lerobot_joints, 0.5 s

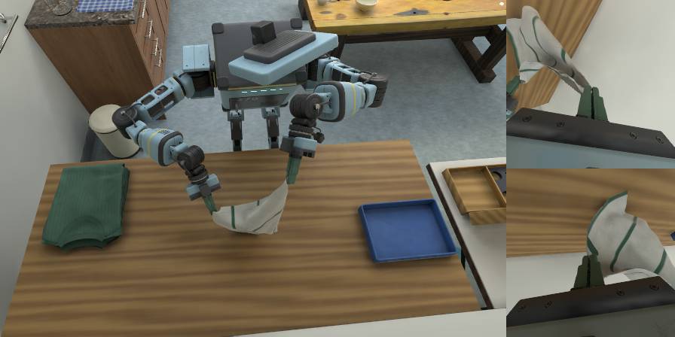R joints 116 56 -81 111 62 -59 41, 619 -228 180, 67 25 -70, -35 94 0, 2. L joints 146 20 -84 84 73 -70 -8, 648 20 429, 76 -28 -58, 65 33 69, 2. Torso joints 374. Base. Camera 1017 -134 1172, -49 6 -87, 11 99 1
{"right_j1.pos": 115.5, "right_j2.pos": 56.2, "right_j3.pos": -81.4, "right_j4.pos": 111.3, "right_j5.pos": 61.8, "right_j6.pos": -59.1, "right_j7.pos": 41.3, "right_grip.pos": 2, "left_j1.pos": 145.7, "left_j2.pos": 20.2, "left_j3.pos": -84.1, "left_j4.pos": 84.1, "left_j5.pos": 73.2, "left_j6.pos": -69.8, "left_j7.pos": -7.5, "left_grip.pos": 2, "t1.pos": 374.2, "forward.pos": 0.0, "left.pos": 0.0, "turn_left.pos": 0.0}

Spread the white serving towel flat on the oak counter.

{"right_j1.pos": 118.0, "right_j2.pos": 56.5, "right_j3.pos": -81.1, "right_j4.pos": 111.2, "right_j5.pos": 64.1, "right_j6.pos": -61.5, "right_j7.pos": 35.6, "right_grip.pos": 3, "left_j1.pos": 144.9, "left_j2.pos": 22.3, "left_j3.pos": -83.4, "left_j4.pos": 86.4, "left_j5.pos": 73.4, "left_j6.pos": -70.4, "left_j7.pos": 7.4, "left_grip.pos": 0, "t1.pos": 374.3, "forward.pos": -0.1, "left.pos": 0.1, "turn_left.pos": 0.0}
